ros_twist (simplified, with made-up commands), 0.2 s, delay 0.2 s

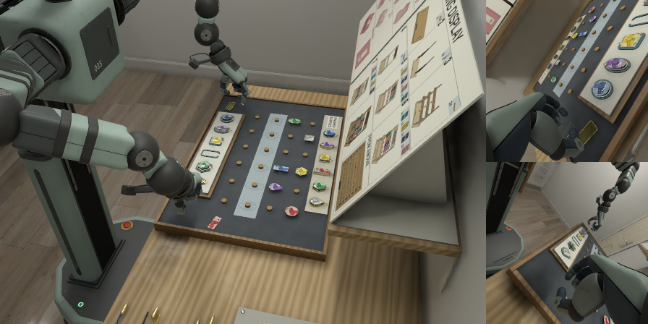R 416 -257 81, 0 0 -100, -4 100 0, 8, tips 14 25 91, 15 54 92, 5 36 63, -8 33 55. L 394 215 59, -9 2 -100, -98 16 9, 14, tips 14 -21 90, 14 -58 91, 5 -37 62, -8 -34 56. Base. Camera 729 -901 805, -21 73 -65, 97 25 -3

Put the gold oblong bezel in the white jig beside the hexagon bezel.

right_twist: {linear: {x: 0.028, y: 0.001, z: -0.012}, angular: {x: 0.00, y: 0.03, z: 0.00}}
right_gripper: {position: 0.008}
right_thumb: {thumb_x: 0.000, thumb_y: 0.000, thumb_z: 0.000}
right_index: {index_x: 0.000, index_y: 0.000, index_z: 0.000}
right_middle: {middle_x: 0.000, middle_y: 0.000, middle_z: 0.000}
right_ring: {ring_x: 0.000, ring_y: 0.000, ring_z: 0.000}
left_twist: {linear: {x: 0.027, y: 0.001, z: -0.012}, angular: {x: 0.00, y: 0.03, z: 0.00}}
left_gripper: {position: 0.014}
left_thumb: {thumb_x: 0.000, thumb_y: 0.000, thumb_z: 0.000}
left_index: {index_x: 0.000, index_y: 0.000, index_z: 0.000}
left_middle: {middle_x: 0.000, middle_y: 0.000, middle_z: 0.000}
left_ring: {ring_x: 0.000, ring_y: 0.000, ring_z: 0.000}
cmd_vel: {linear: {x: 0.008, y: 0.000}, angular: {z: 0.00}}
